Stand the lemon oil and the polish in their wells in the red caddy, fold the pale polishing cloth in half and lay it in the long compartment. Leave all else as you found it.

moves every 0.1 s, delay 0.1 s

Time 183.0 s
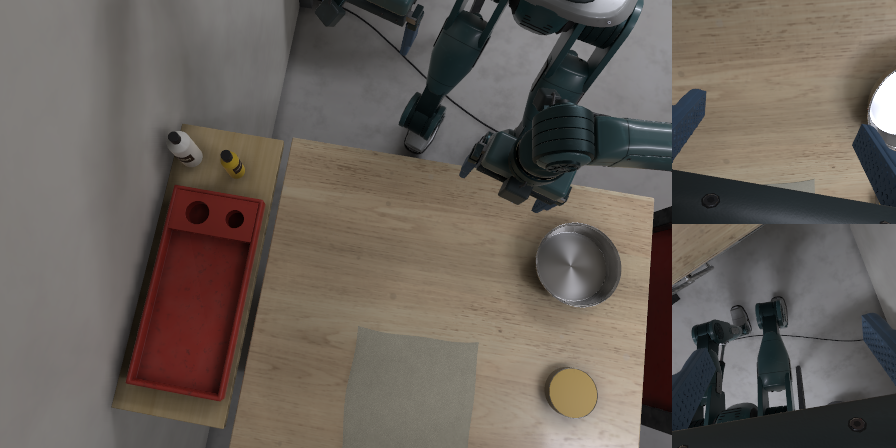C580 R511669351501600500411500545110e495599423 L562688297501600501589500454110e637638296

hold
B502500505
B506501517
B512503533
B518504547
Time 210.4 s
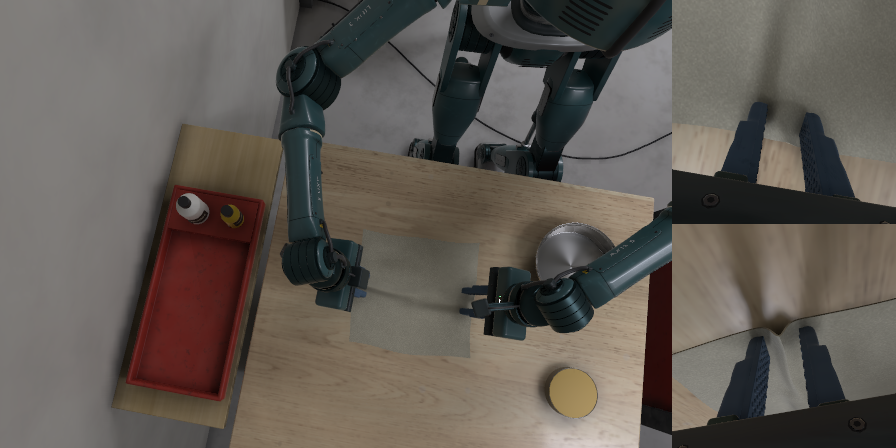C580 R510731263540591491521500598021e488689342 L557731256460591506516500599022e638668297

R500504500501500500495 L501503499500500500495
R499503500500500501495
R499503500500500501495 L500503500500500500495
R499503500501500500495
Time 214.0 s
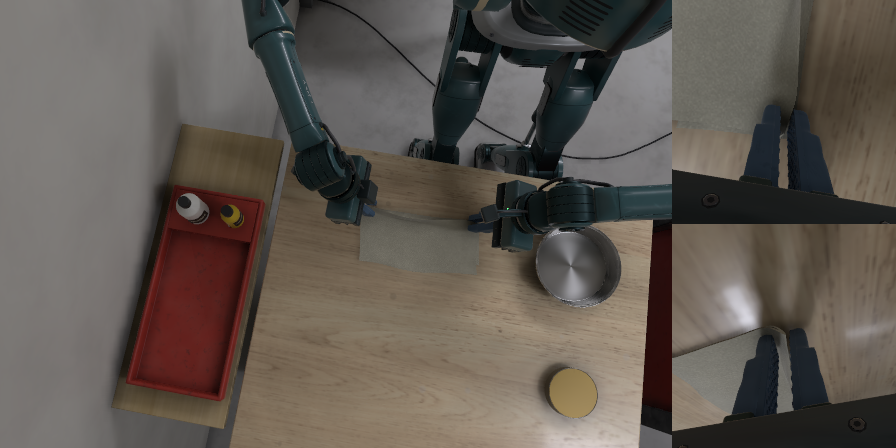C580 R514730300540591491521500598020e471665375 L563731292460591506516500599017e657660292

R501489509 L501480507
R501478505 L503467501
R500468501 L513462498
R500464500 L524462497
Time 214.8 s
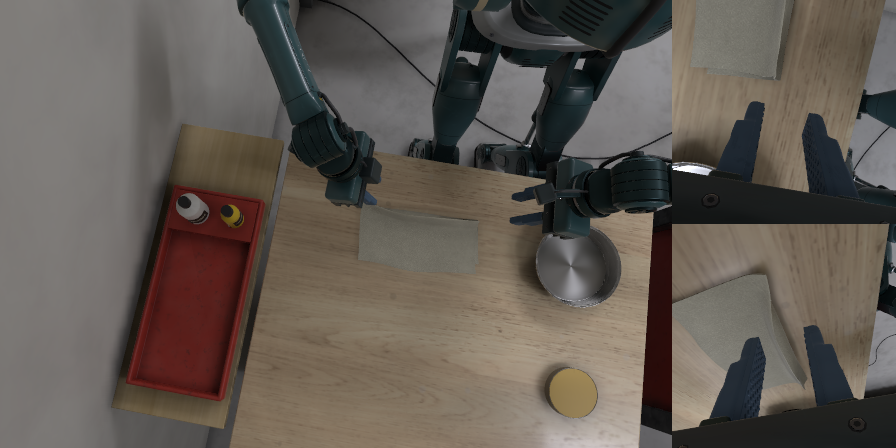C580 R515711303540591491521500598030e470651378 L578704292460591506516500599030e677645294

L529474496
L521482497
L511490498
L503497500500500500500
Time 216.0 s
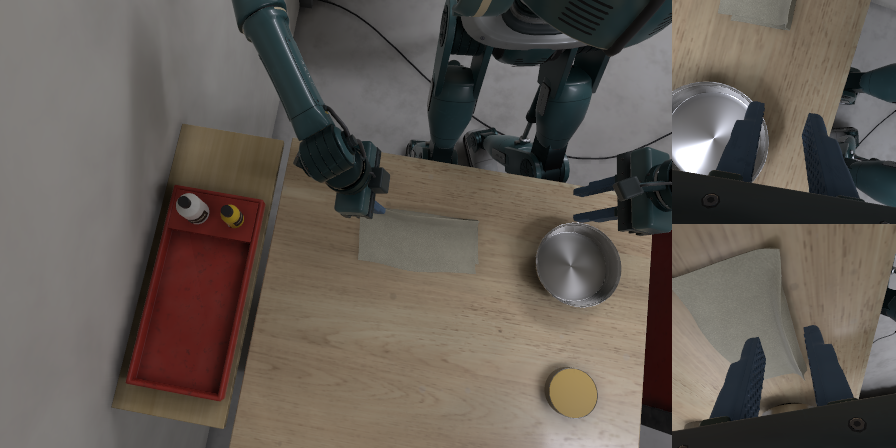C580 R520711295541591496511500599030e468651366 L597694291459591502506500600030e692642307

B495486566
B495485570
B495484572
B495485568
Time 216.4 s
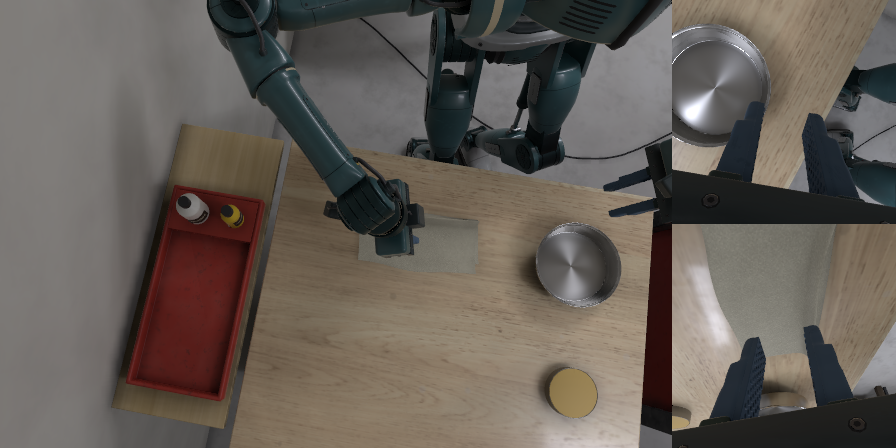C580 R535711282541591504489500599030e469651340 L610694294460591494484500599030e700642329

B495486563
B496488554
B497491543
B498494530
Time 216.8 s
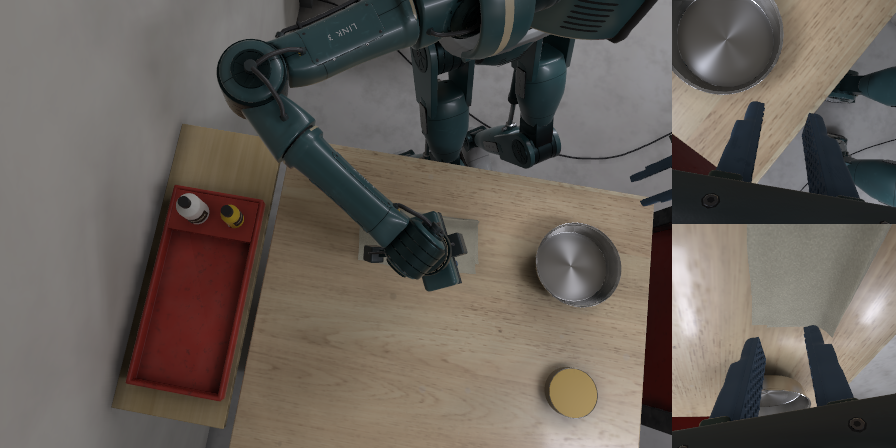C580 R548711273539591511473500596030e473651319 L620693298461591487468500595030e703642348

B498497515
hold
hold
hold
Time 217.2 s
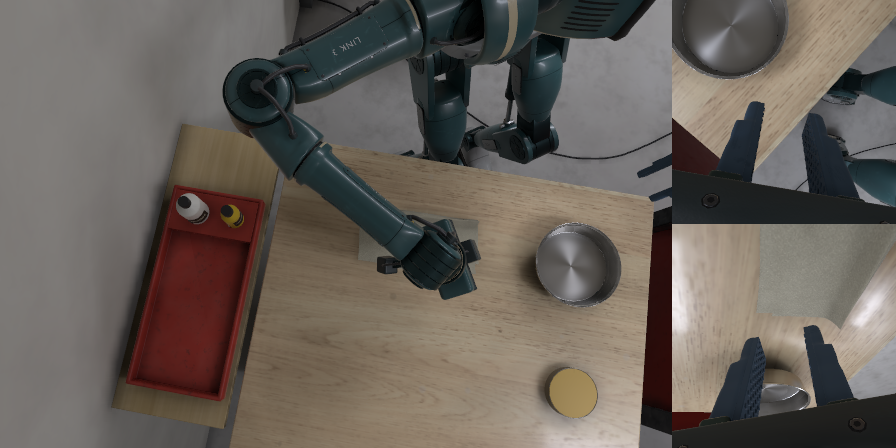C580 R550711273539591512470500596030e474651317 L622693299462591486466500594030e704642351

hold
hold
R501501502499496501524
R502501504498491502500
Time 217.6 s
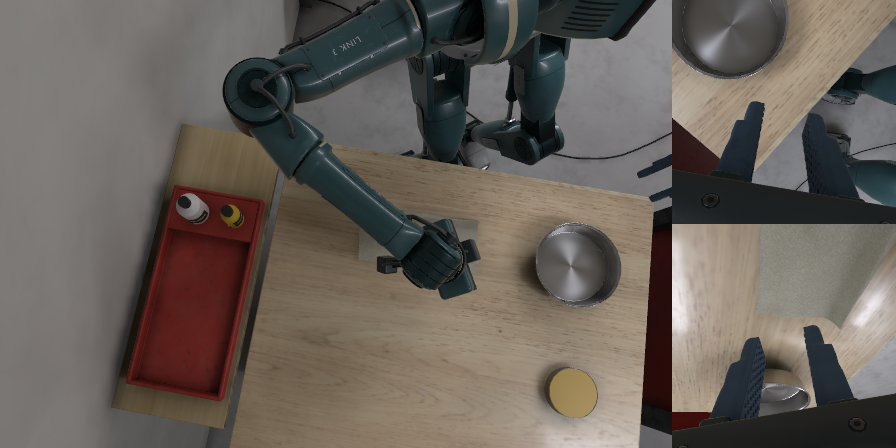C580 R550711273538592513468500595035e475652316 L622693299462591486466500594030e704642351

R503502505496488503500
R503503507495485505500
R504503508495484505500
R504502507495484505500
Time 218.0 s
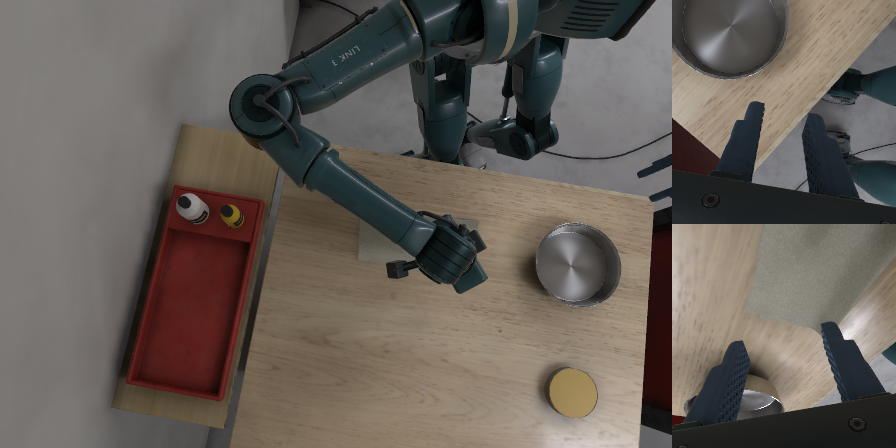C580 R552712276530594514449504586054e476661314 L622694299462591486466500594030e703642351

R503503507496483505500
R503503507496483505500
R503503507496484504500
R504503507495484504500
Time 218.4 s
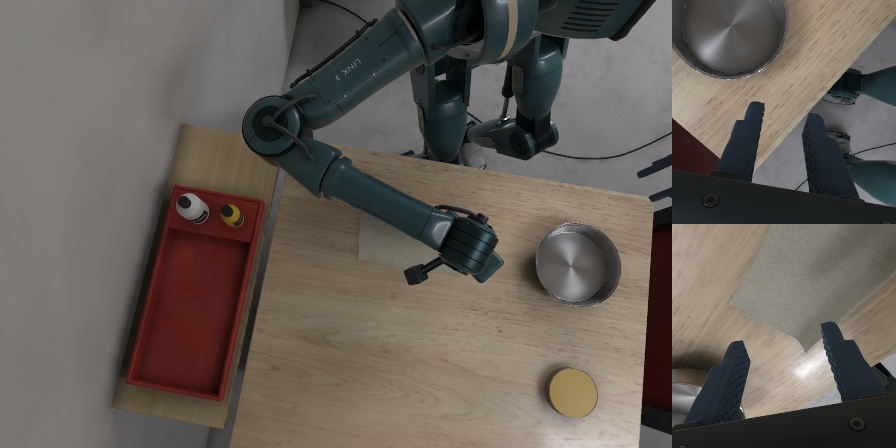C580 R553714279520597514428505570054e479668311 L622694299462591486466500594030e703642351

R504502507495484505500
R504502507496483505500
R504503506496483505500
R503503506495484504500
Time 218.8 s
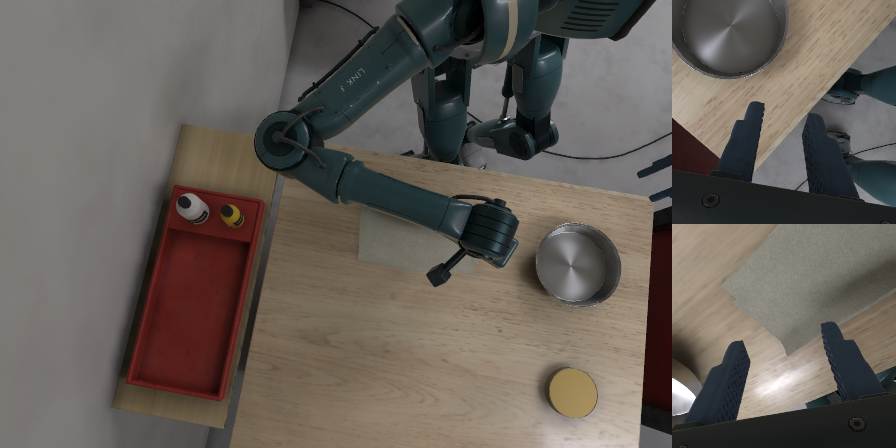C580 R555715282509599511413503549054e483674308 L622694299462591486466500594030e703642351

R503502507495484504500
R504502507495484505500
R504503506496484505500
R504502505496485504500
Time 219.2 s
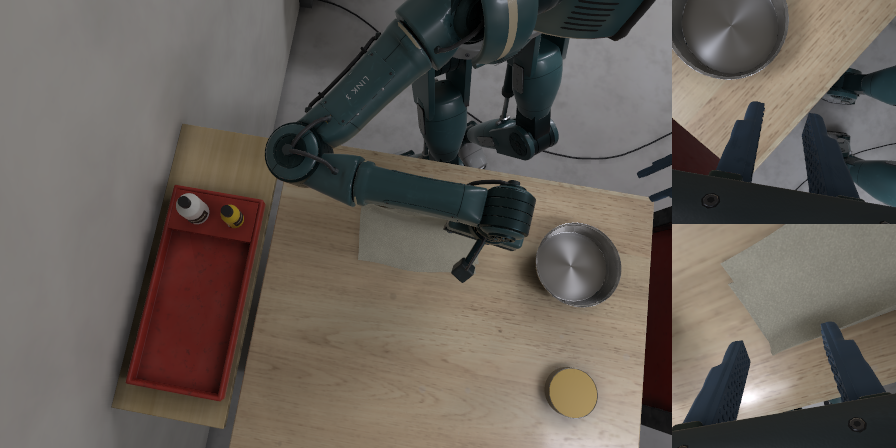C580 R556716285501600505403500526054e487677305 L622694299462591486466500594030e703642351

R503502505496488504500e504498494
R502501504497491503500
R501500501499495501500
hold
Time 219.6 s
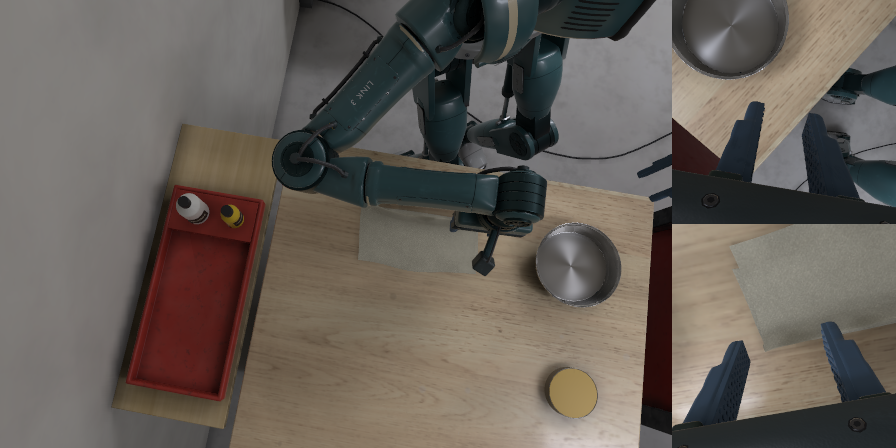C580 R557716286496600500401496512054e488677304 L622694299462591486466500594030e703642351

R500500500
hold
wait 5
R501512497
R502524493
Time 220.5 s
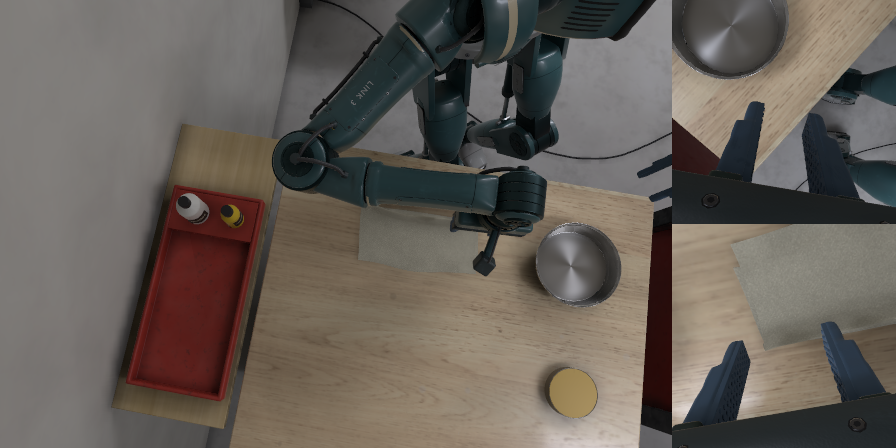C580 R557718286497600500401497512054e488678304 L622693299462591486466500594030e704642351

R501530491
R501530491
R501525495
R501516498
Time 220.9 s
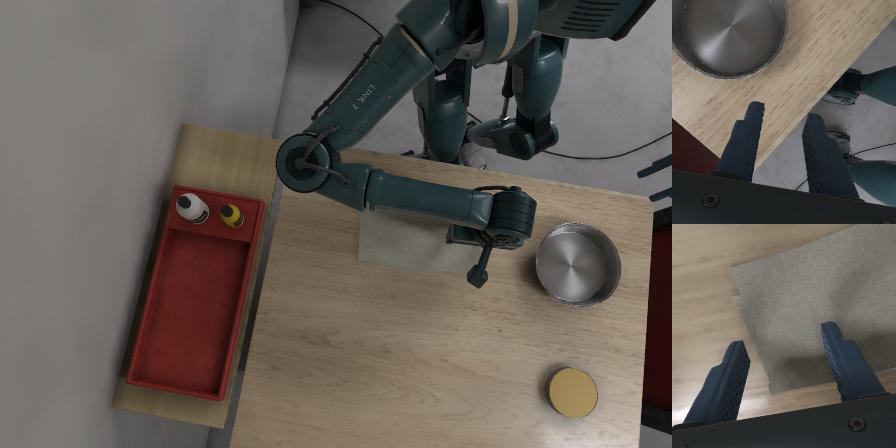C580 R558731283497600501401497512054e489682305 L622694299462591486466500594030e704642351

R500508500
R500504500
hold
hold
R498504500500500500495
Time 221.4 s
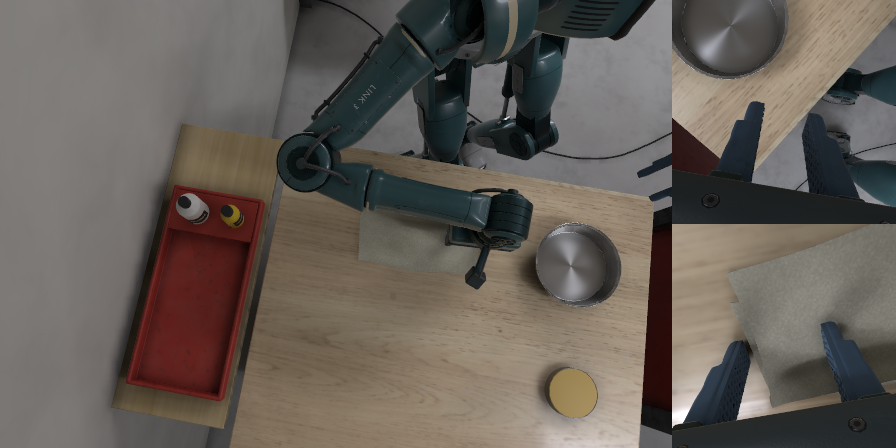C580 R558732283497600500401497512054e489682305 L622694299462591486466500594030e704642351

R497503500
R495503500
R495503501500500500495
R495503501
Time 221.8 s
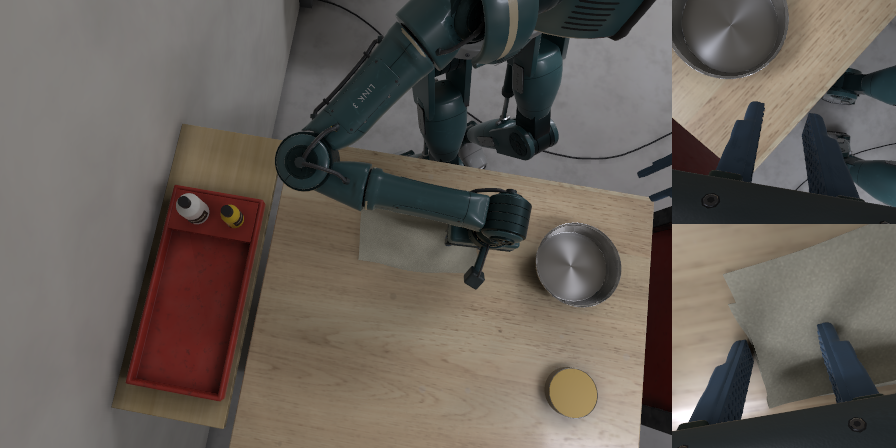C580 R557732283497600500401497512046e487681306 L622694299462591486466500594030e704642351

R495503501500500500495
R495504501
R496504501501500500495
R495504501
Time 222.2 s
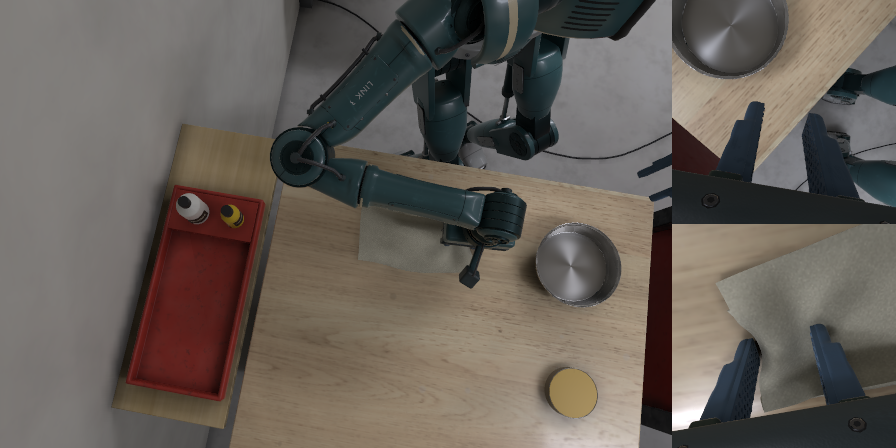C580 R555732283496600500401496512035e486679307 L622693299462591486466500594030e704642351

R495504501500500500495
R495504501500500500500
R495504501501500499495
R495504501
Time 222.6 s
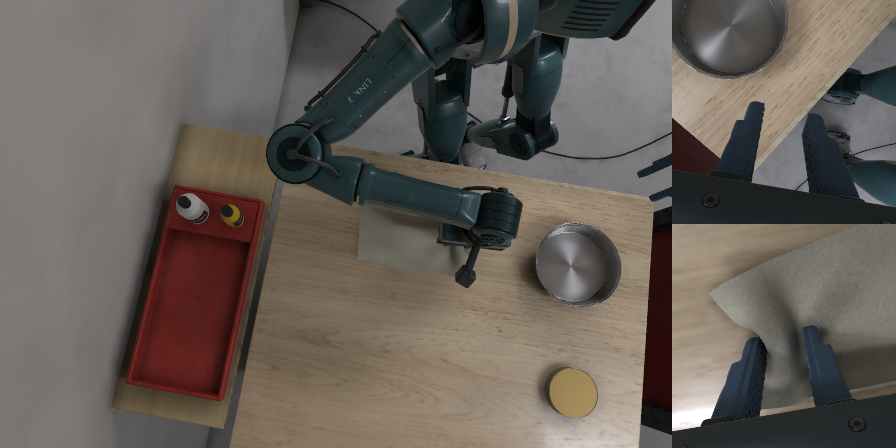C580 R553732283496600500401496512025e485677308 L622693299462591486466500594030e704642351

R496504501500500500495
R496504501
R498504501500500500495
hold
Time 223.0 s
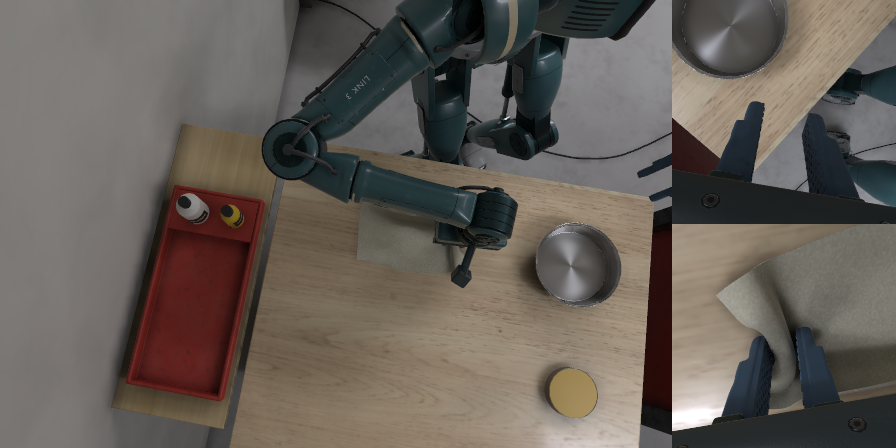C580 R552732283497600500401497512016e484676309 L622693299462591486466500594030e704642351

R499504501501500500495
hold
R499504500501500500496
hold
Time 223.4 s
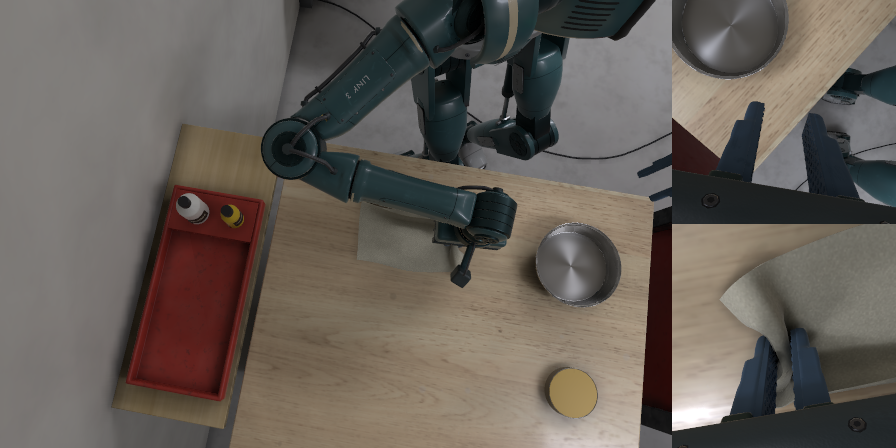C580 R552732283497600500401497511009e484676309 L622693299462591486466500594030e704642351

R499504500500500500497
hold
hold
hold
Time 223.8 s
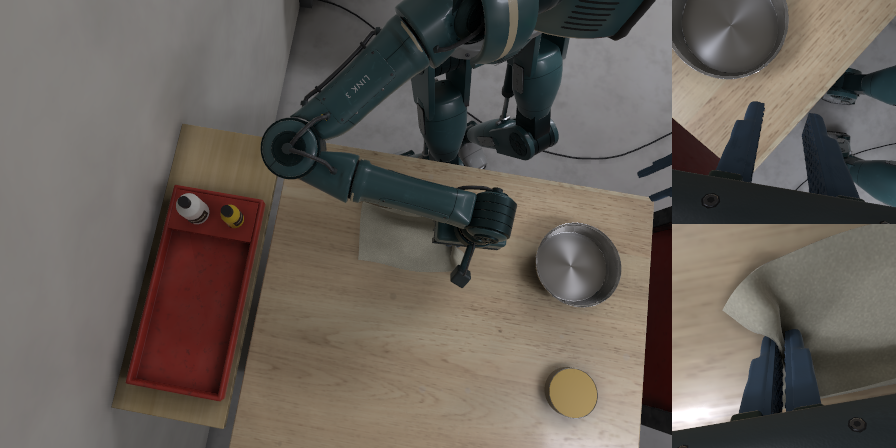C580 R552732283497600500401497511005e483676309 L622693299462591486466500594030e704642351

R499491500
R497477500500502500500
R490465497500506500500
R482460495500509500500
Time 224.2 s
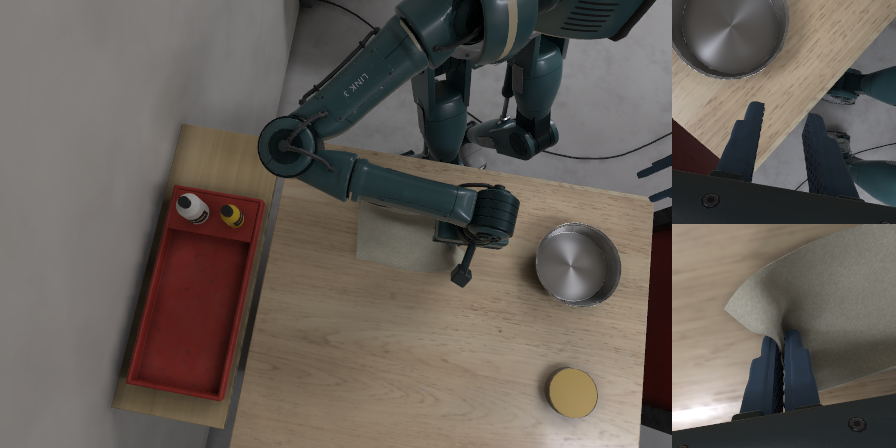C580 R550723282497600500401497515004e482671309 L622694299462591486466500594030e703642351

R473461492500514500500
R467465490500517500500
R464467489500519500500
R464467489500519500500
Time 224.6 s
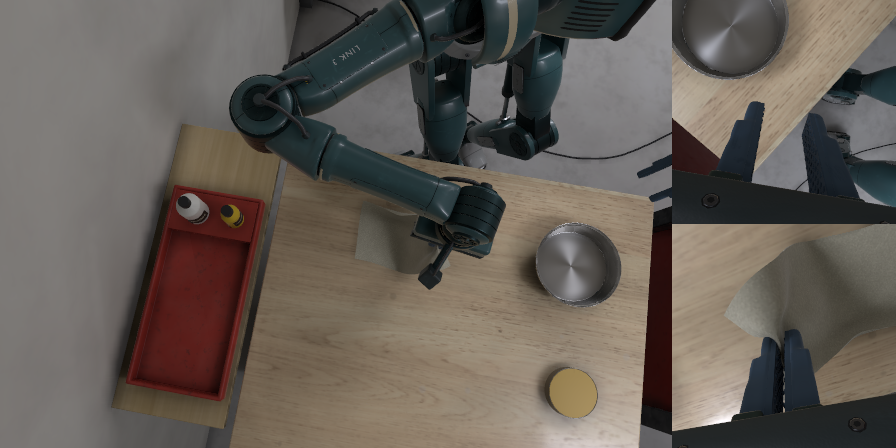C580 R537706278497600501408497539004e474651317 L622693299462591486466500594030e703642351

R464466489500519500500
R464467489500519499500
R464467488500519499500
R464467488500519500500
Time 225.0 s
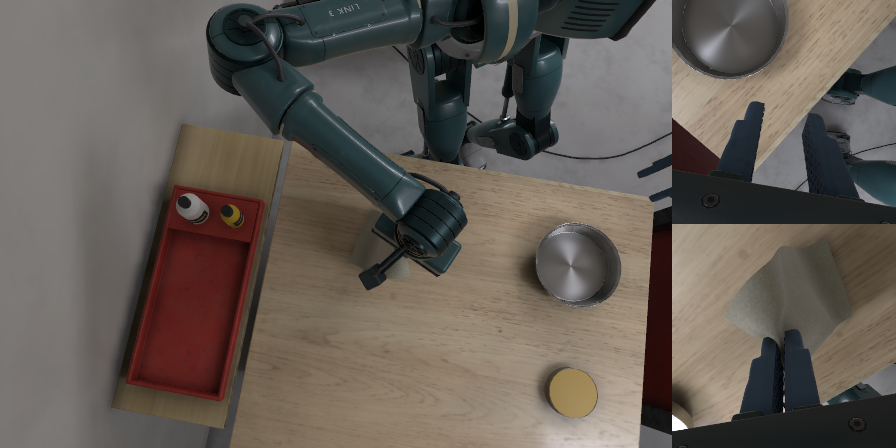C580 R521691273498600501423498564004e472635328 L622693299462591486466500594030e704642351

R465468489500519500500e499488514
R464469490500519500500e499491512
R462473493500519501500
R460477496500519501500
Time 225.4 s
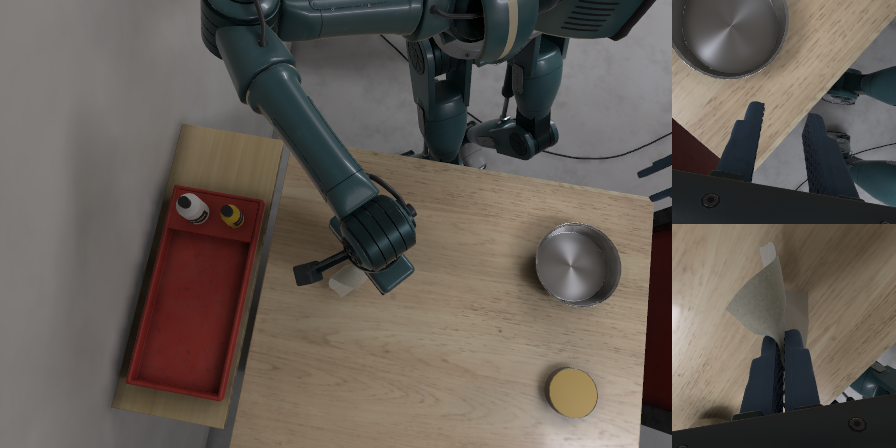C580 R505678268499600501445498583004e471629335 L622693299462591486466500594030e704642351

R458483499500518500500
R455488501500518500500
R453494504499518500500
R452498508499518500500
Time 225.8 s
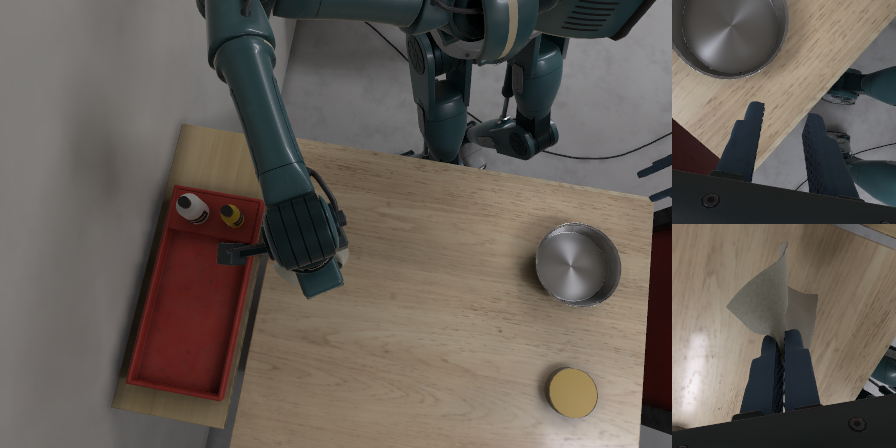C580 R485672269500600501470499595004e471625342 L622694299462591486466500594030e704642351

R452500510500518500500
R451502510500518500500
R450503510500518501500
R450502511500517501500
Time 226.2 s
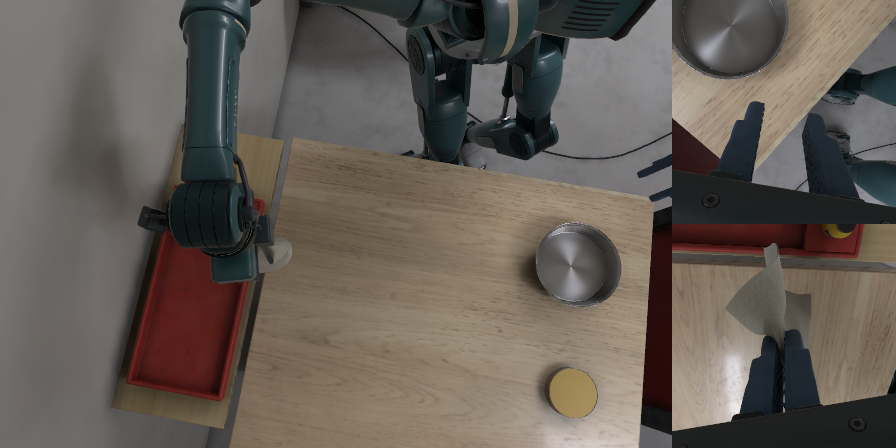C580 R463672273500600500497500600004e471623347 L622694299462591486466500594030e704642351

R453502510500515500500
R456502508500513500500
R465502504500509501500
R476501501500504501500
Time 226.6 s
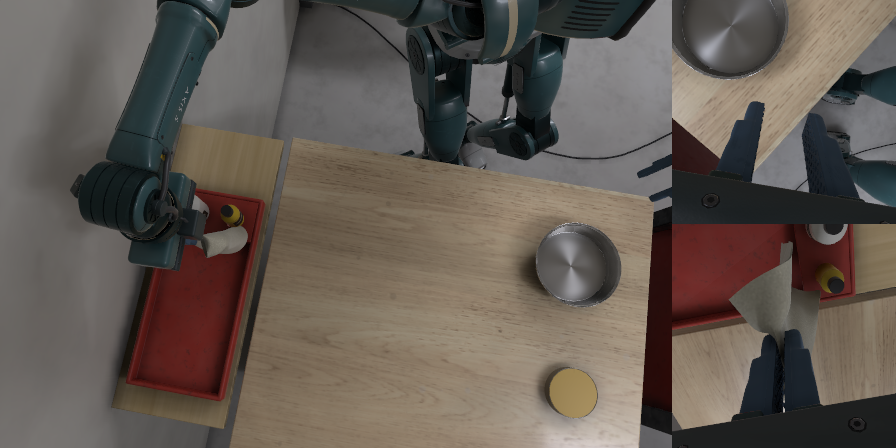C580 R444673277501600500517500599004e471625346 L622693299462591486466500594030e704642351

R487500499
R496500499
hold
hold
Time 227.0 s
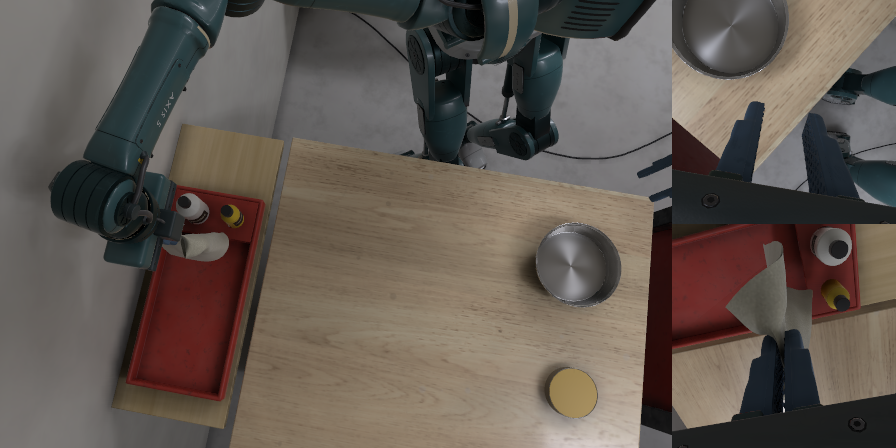C580 R441673276500600500518500598004e471625345 L622694299462591486466500594030e704642351

hold
hold
hold
hold
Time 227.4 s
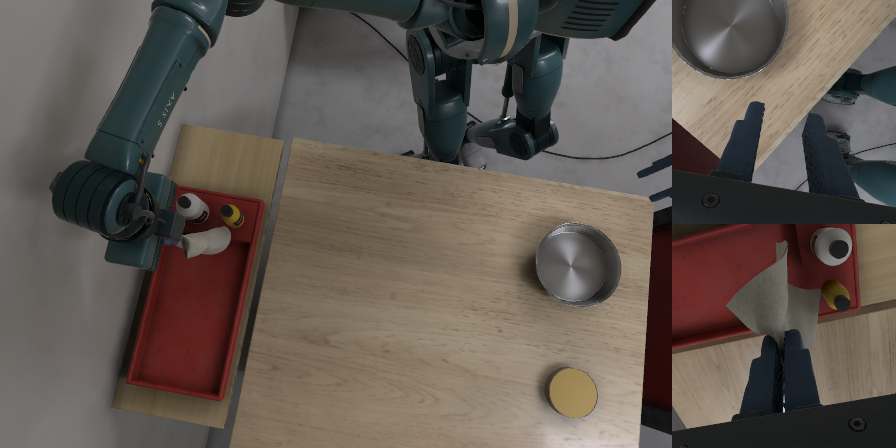C580 R441673276500600500518500598004e471625345 L622694299462591486466500594030e704642351

hold
hold
hold
hold
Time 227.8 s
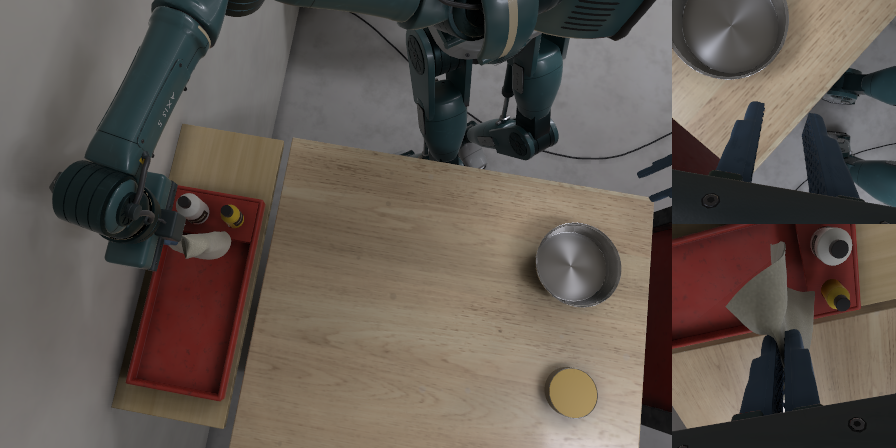C580 R441673276500600500518500598004e471625345 L622694299462591486466500594030e704642351

hold
hold
hold
hold
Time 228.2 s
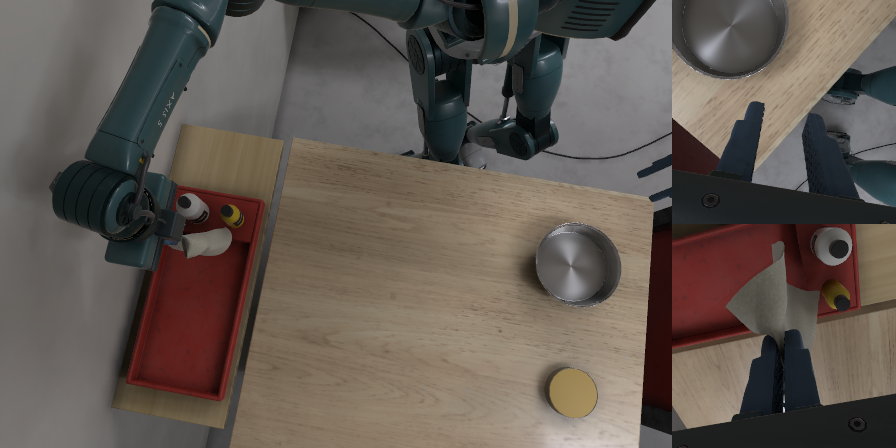C580 R441673276500600500518500598004e471625345 L622694299462591486466500594030e704642351

hold
hold
hold
hold
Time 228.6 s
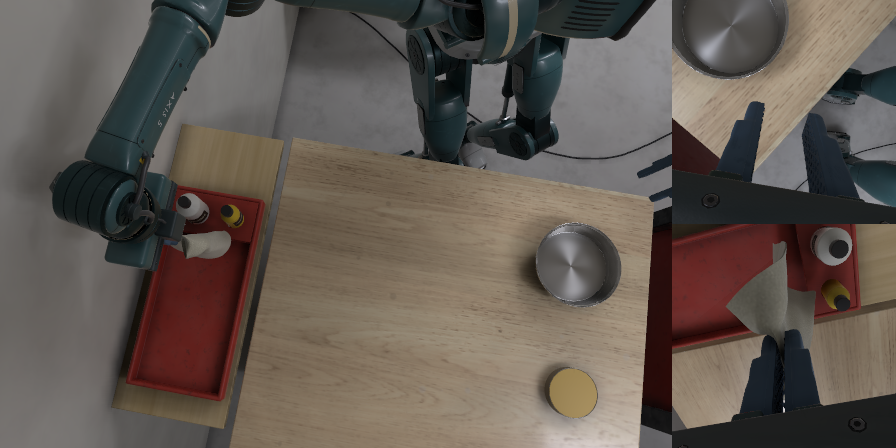C580 R441673276500600500518500598004e471625345 L622694299462591486466500594030e704642351

hold
hold
hold
hold
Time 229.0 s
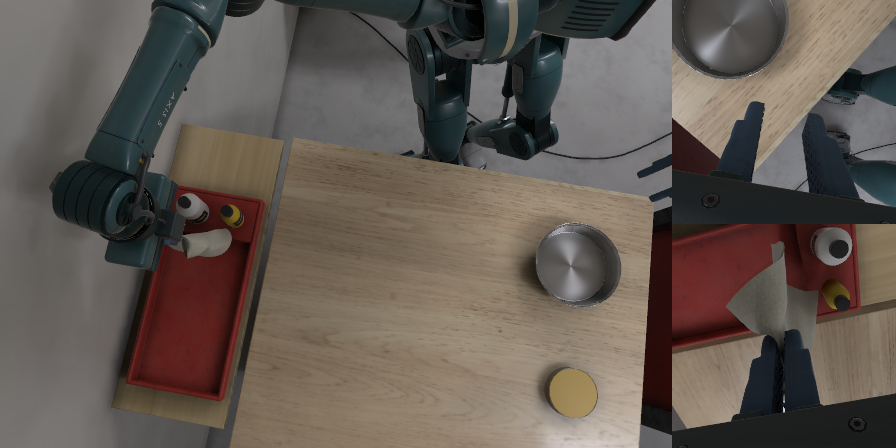C580 R441673276500600500518500598004e471625345 L622694299462591486466500594030e704642351

hold
R496513499
R492526495498500500500
R492535485494499501500
R492538476489499502500
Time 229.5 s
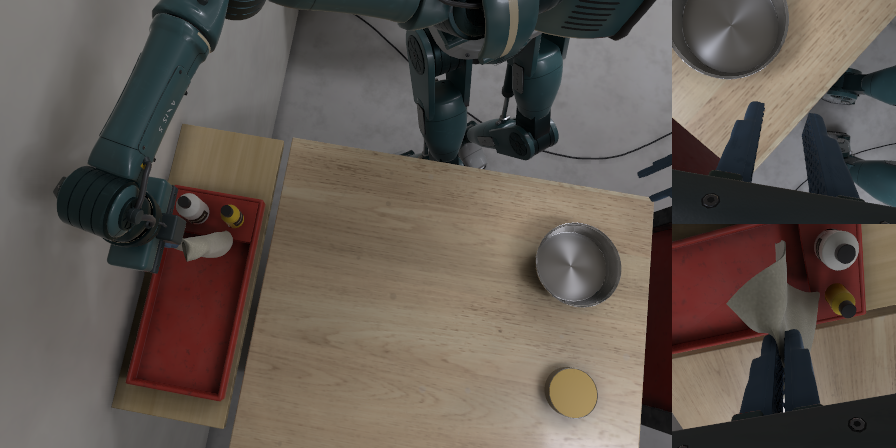C580 R439680275500600497518503598004e470629344 L622694299462591486466500594030e704642351

R493539470487500503500
R493538467486501503500
R494538466485500503500
R494538466484500503500
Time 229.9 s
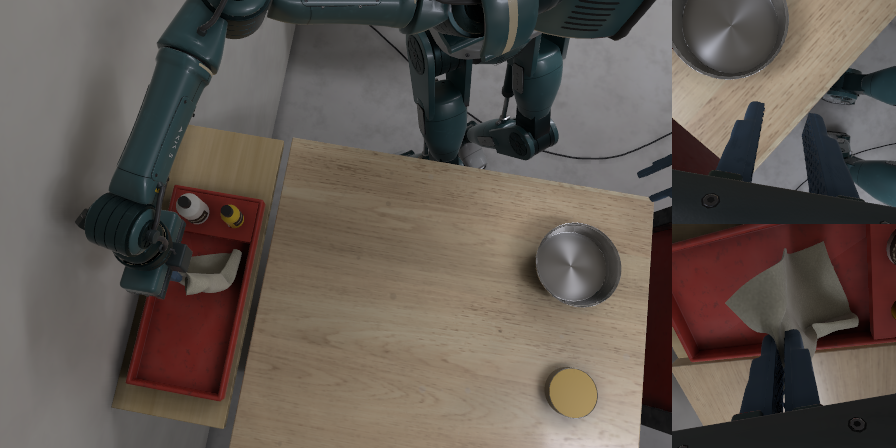C580 R436698261496598478517522596004e468636341 L622694299462591486466500594030e704642351

R493537466484500503500
R493537466485500503500
R494535468486500502500
R494533470487500502500
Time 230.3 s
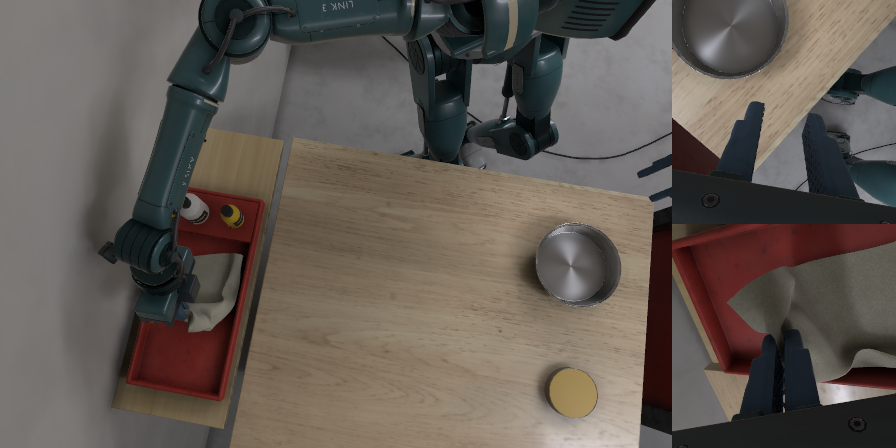C580 R433714247493590457515543589004e468645334 L622693299462591486466500594030e704642351

R494525475491500502500
R496518481495500502500
R498509489497501501500
hold
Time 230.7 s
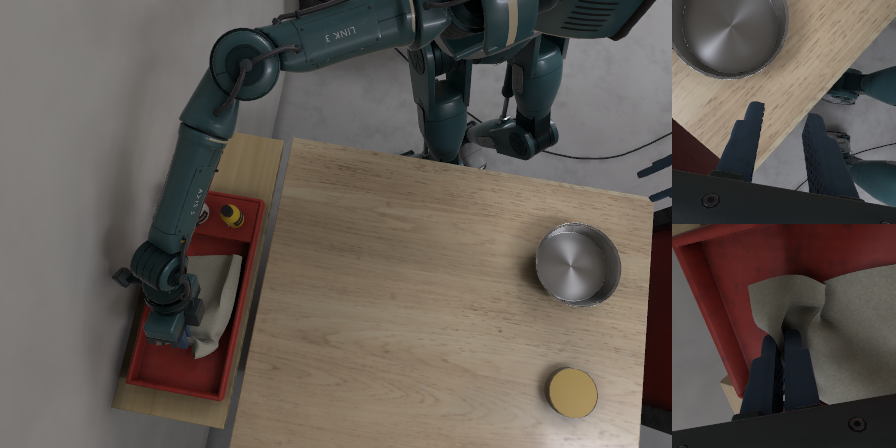C580 R431725237491584447514554583004e470651327 L622694299462591486466500594030e704642351

hold
hold
R500501500
hold
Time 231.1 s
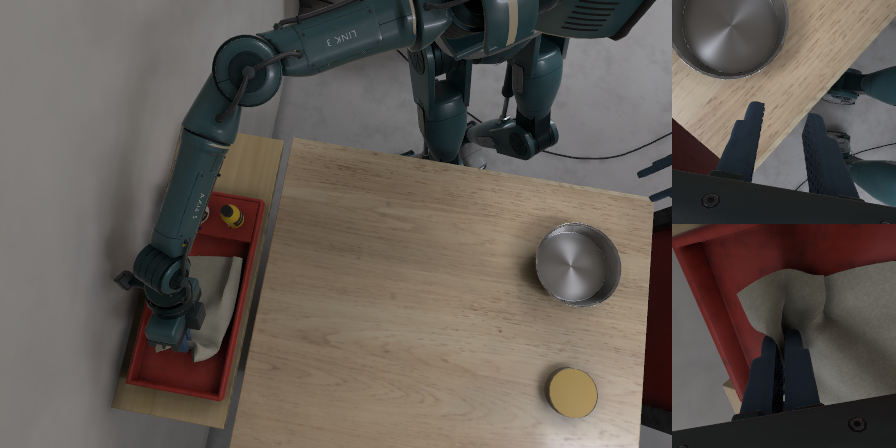C580 R431725237490584447515554583004e470650327 L622694299462591486466500594030e704642351

hold
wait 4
R499499496500500500526
R498499492
R498499489
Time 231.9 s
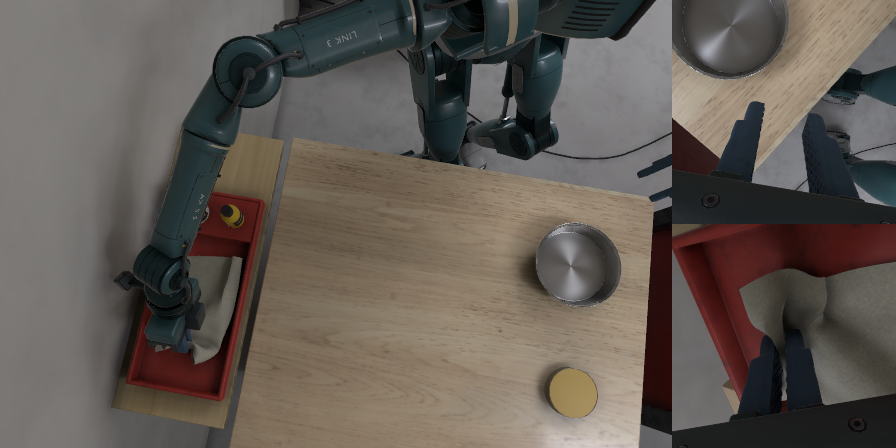C580 R430725236491584447515554583015e471651325 L622693299462591486466500594030e704642351

R497499487
R497499486
R498496487
R499483492
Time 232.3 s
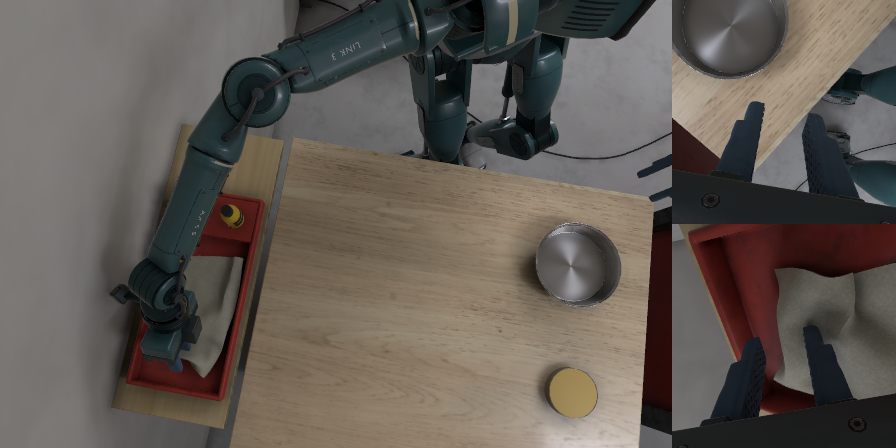C580 R429724230491584447515554583030e473655318 L622694299462591486466500594030e704642351

R500469498
R505461505500500500500
R511459509501500500500
R526467513502500500500e489489530
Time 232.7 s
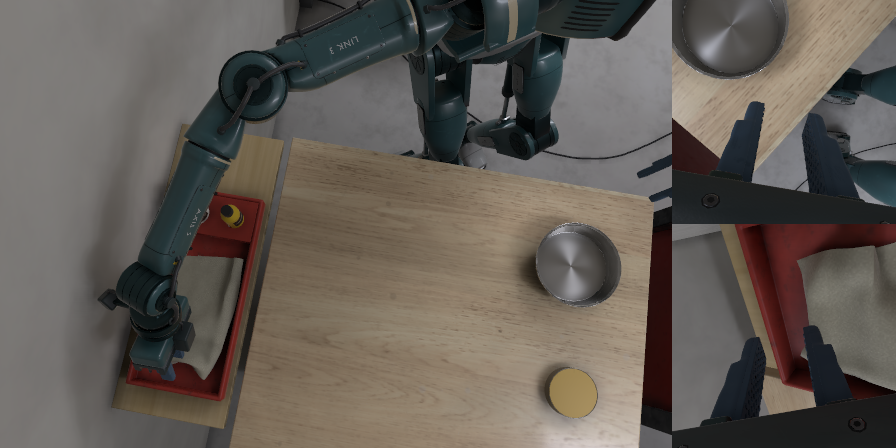C580 R431710230491584447515554583030e470650326 L622694299462591486466500594030e703642351

R540477516504500499500e491490531
R548482518505500499500
R550484519505500499500
R551486519505500499500
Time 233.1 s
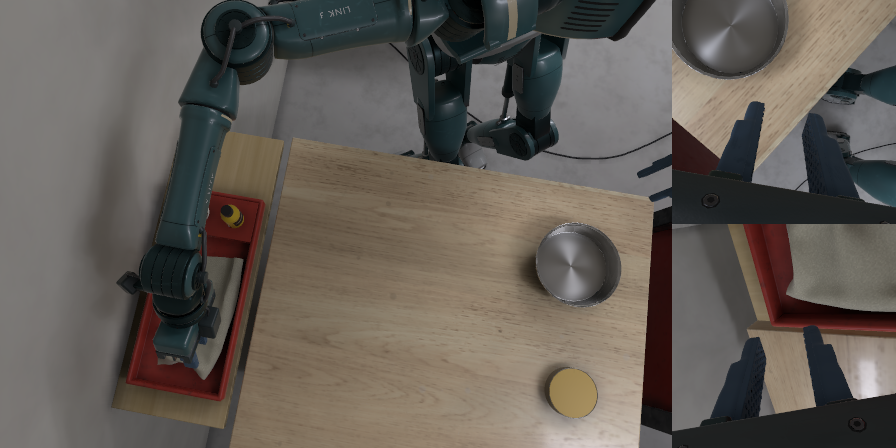C580 R449700237491587452515549586030e467645338 L622693299462591486466500594030e703642351

R551486519505500499500
R551486519505499498500e499494511
R549487518505499498500e499498508
R540490515504500498500
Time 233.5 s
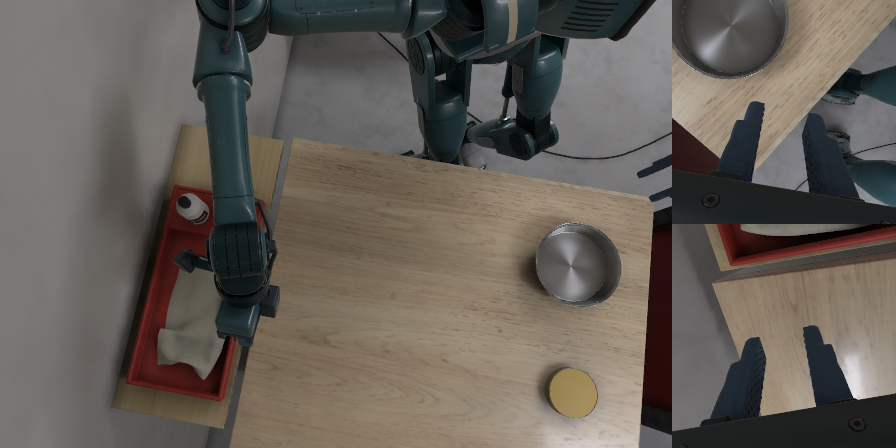C580 R470693245492590458515543589030e467642343 L622693299462591486466500594030e703641351

R530493511504500499500
R517497506
hold
hold
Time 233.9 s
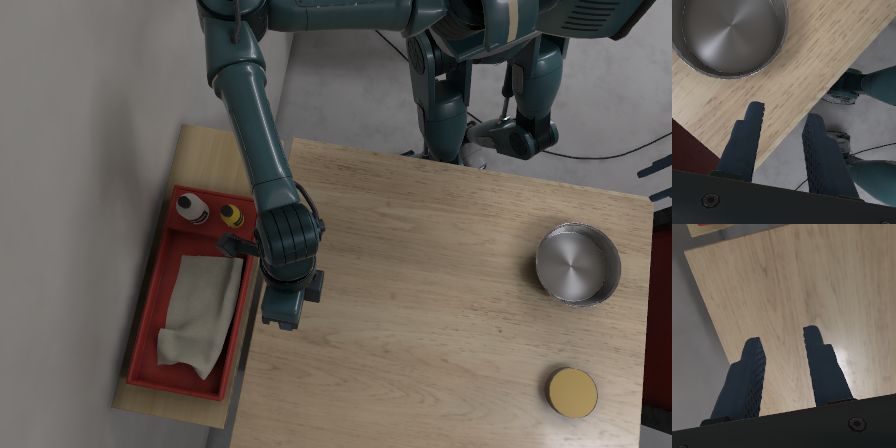C580 R481690250492592461516539591030e467641343 L622694299462591486466500594030e704642351

hold
R488505501499500500470
R473511502498501502500
R460516503497502503500
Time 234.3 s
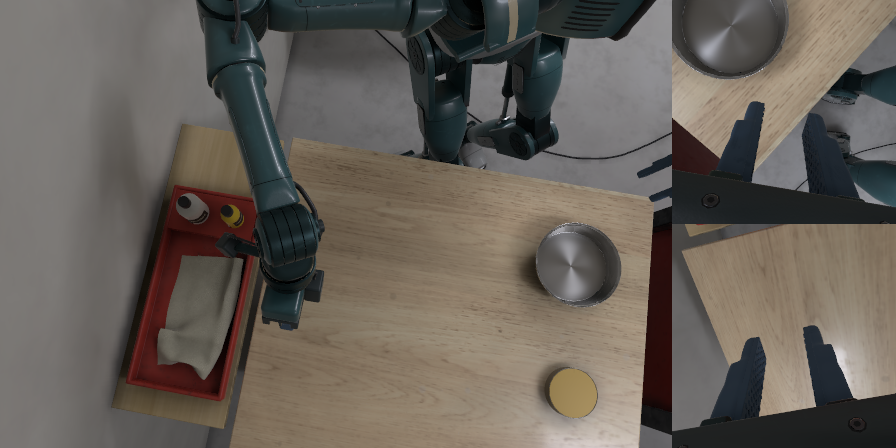C580 R477692250492591460516540590025e467640345 L622694299462591486466500594030e704642351

R453519504497502504500
R450520504496502504500e499502510
R449520504496502504500e499505508
R449520504496502504500e499505504
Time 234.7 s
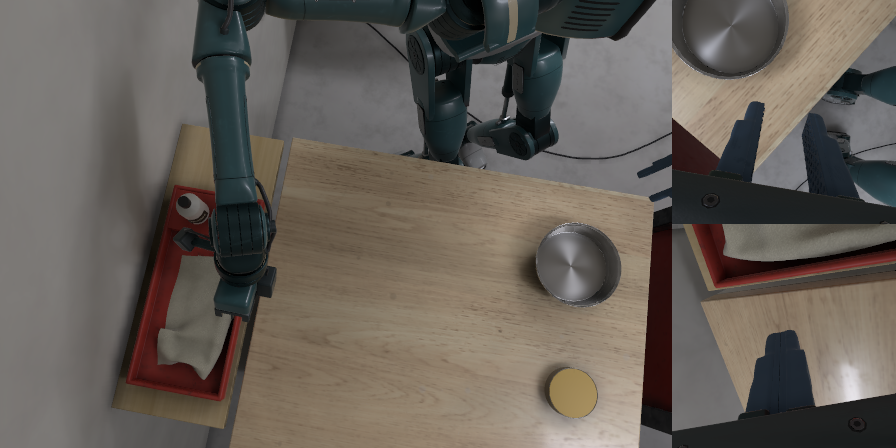C580 R457700251486589456516546587000e466641350 L622694299462591486466500594030e704642351

R450519504496502505500e499505501
R450519504496502505500e499507498
R452520503497502504500e499510493
R460525499497502504500e499513488
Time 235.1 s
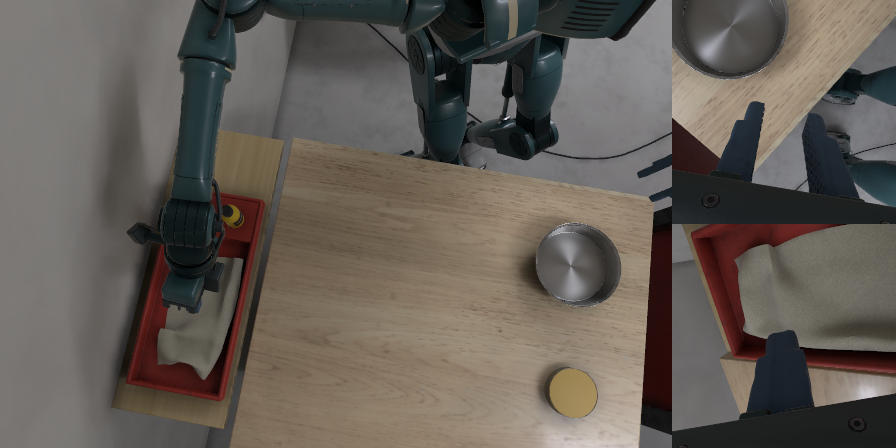C580 R434709253479585452515552584000e466644349 L622694299462591486466500594030e704642351

R472529495
R485531492
R494529489499500501500
R498519484
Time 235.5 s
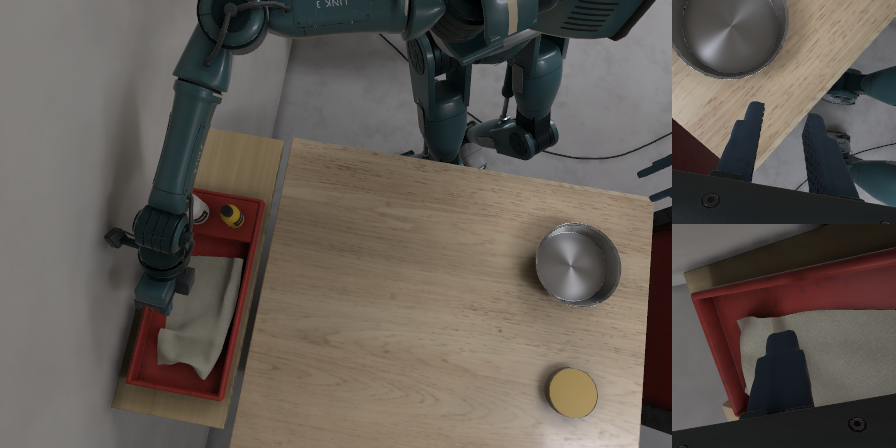C580 R423721251476583450515554583000e466650340 L622693299462591486466500594030e704642351

R498508481
R497502479
R497501478
R496500478
